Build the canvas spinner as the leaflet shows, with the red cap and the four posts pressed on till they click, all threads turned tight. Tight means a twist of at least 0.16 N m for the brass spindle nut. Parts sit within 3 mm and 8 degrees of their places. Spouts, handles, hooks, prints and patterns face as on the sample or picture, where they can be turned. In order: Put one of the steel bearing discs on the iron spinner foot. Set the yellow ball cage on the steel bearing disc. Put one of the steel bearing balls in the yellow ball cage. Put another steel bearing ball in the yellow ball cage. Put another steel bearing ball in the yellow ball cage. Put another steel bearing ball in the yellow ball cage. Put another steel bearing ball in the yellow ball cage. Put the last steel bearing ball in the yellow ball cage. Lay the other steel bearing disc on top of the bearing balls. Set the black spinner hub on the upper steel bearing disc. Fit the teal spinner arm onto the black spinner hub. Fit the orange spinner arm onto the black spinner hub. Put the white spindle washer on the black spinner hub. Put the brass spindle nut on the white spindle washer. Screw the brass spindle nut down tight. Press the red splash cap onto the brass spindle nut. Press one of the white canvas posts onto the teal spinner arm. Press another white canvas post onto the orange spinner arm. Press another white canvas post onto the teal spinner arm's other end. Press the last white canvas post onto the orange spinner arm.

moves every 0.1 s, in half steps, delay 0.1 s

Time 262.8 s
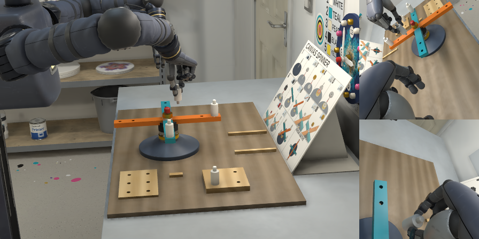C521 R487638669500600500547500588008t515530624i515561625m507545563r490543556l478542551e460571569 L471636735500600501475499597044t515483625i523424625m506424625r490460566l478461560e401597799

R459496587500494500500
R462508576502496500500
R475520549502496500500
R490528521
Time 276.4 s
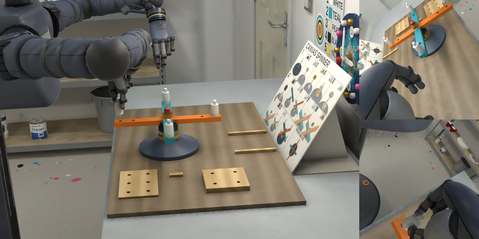C521 R446643652499600501443499582007t515532624i515563625m507545562r490543556l478542551e454584556 L471636736500600501475499597044t515483625i523424625m506424625r490460566l478461560e401597799

R500514502500500502500
R500514502
R500516502
R500518500
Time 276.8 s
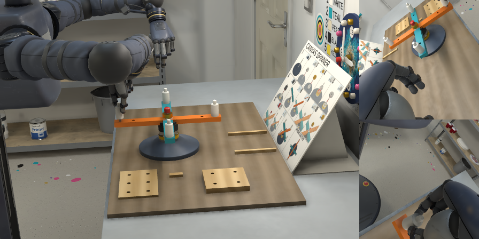C521 R446646652498600501443498582007t515532624i515563625m507545562r490543556l478542551e455586556 L471636736500600501475499597044t515483625i523424625m506424625r490460566l478461560e401597799

R500518498
R500512498
hold
hold
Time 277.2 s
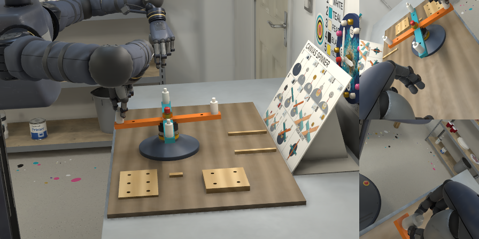C521 R446649652498600501443498582007t515532624i515563625m507545562r490543556l478542551e455588556 L471636735500600501475499597044t515483625i523424625m506424625r490460566l478461560e401597799

hold
Rt503527489i505474489m500500502r500499501l500499501
R500502500500500498500t506541478i509461478
R498506500501500494500t507545474i510457473m500500501
R496512498501500490500r500501499l500501500
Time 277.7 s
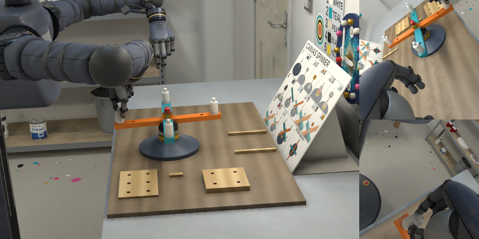C521 R446649652499600501443499582005t515533624i515563625m507545564r490542557l478541551e455588556 L471636736500600501475499597044t515483625i523424625m506424625r490460566l478461560e401597799

R496514498501500492500i510456472m500500499e498494498
R498518498500498496500t506542475i510455472
R498522500
R498524500
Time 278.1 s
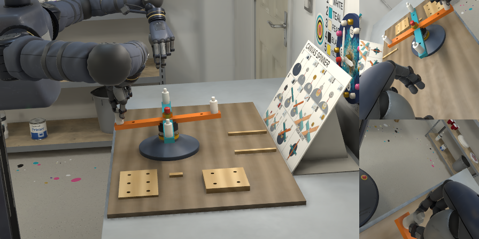C521 R446651652504600502443501582004t515536623i515565625m507545563r490543556l478542551e455587556 L471636735500600501475499597044t515483625i523424625m506424625r490460566l478461560e401598799

R498528498
R498532498498500500500
hold
hold
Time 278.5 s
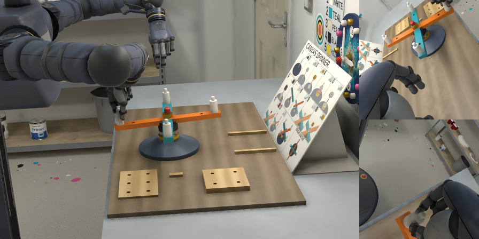C521 R446652653505600502443501582003t515537622i515566624m507545563r490543556l478542551e455588556 L471635735500600501475499597044t515483625i523424625m506424625r490460566l478461560e401598799

hold
R498516496t505534481i508458479l501500499
R498506496t504527487i507464485m500500499
R498498498496500504500t503522491i505469489
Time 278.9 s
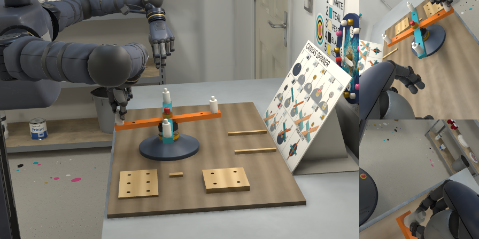C521 R446652653505600502443501582003t515538622i515567625m507545563r490543556l478542551e455588556 L471636735500600501475499597044t515483625i523424625m506424625r490460566l478461560e401598799

R500490498497500508500t503519493i505473491
R502486498499498508500t502518494i503477493
R500486498499498508500t501518494i500481494
R500490500t501517494i500483494m500500501
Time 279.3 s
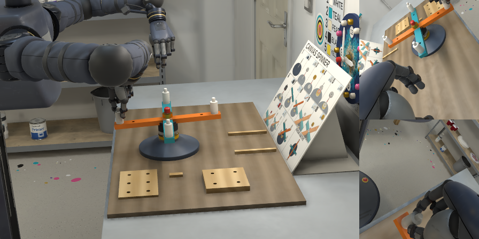C521 R446649652500600501443499582006t516533624i518563625m507545562r490543556l478542550e455588556 L471636736500600501475499597044t515483625i523424625m506424625r490460566l478461560e401598799

R500496500500500502500t502517494i502485495
Rt503516495
Ri502486496
Rt503515495
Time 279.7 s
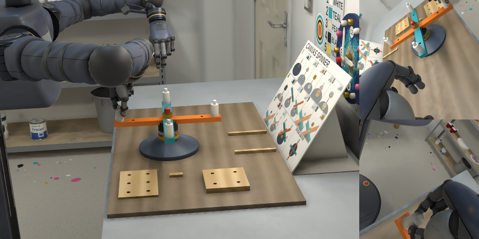C521 R446648652498600501443498582006t515533624i515564625m507545563r490543556l478542550e455588556 L471636736500600501475499597044t515483625i523424625m506424625r490460566l478461560e401598799

R500500496500496500500i502487496
R499500494500494500500
hold
hold
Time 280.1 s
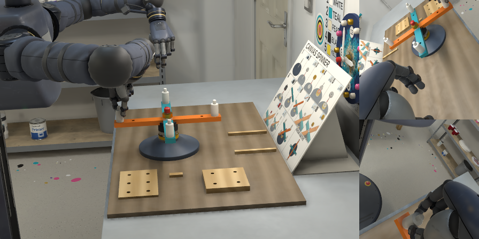C521 R446648651498600501441498581006t515533624i516564626m507545563r490543556l478542550e455588556 L471636736500600501475499597044t515483625i523424625m506424625r490460566l478461560e401598799

R498500502500502500500
R499500506500506500500e503490506
hold
Rt502511497i501490497
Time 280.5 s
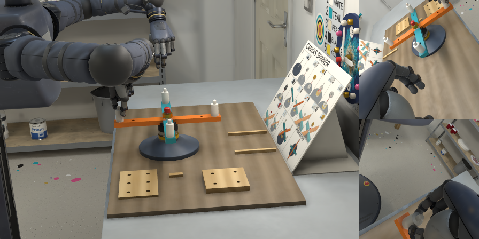C521 R446648652498600501443498582006t515533624i516564626m507545563r490543556l478542550e455588556 L471635735500600501475499597044t515483625i523424625m506424625r490460566l478461560e401598799

Rt500504499i500497499
Rt500499500i500501500
Rt500498500i500502500
Rt500497500i500503500
Rt500496500i500504500
Rt500492500i500506500m500499505r500498504l500498504
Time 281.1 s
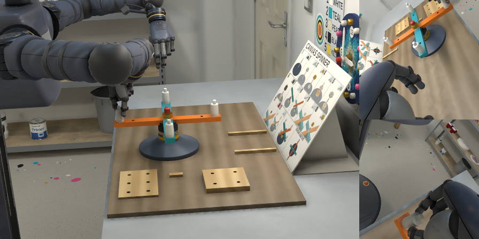C521 R446648652498600501443498582011t515530624i515567626m507545563r490543556l478542550e455587556 L471636736500600501475499597044t515483625i523424625m506424625r490460566l478461560e401597799

Rt500493500m500499506r500499503l500499503
Rm500500506r500498507l501498505
Rt501498500m500500506r500499504l500499503
Rm500500505r500500504
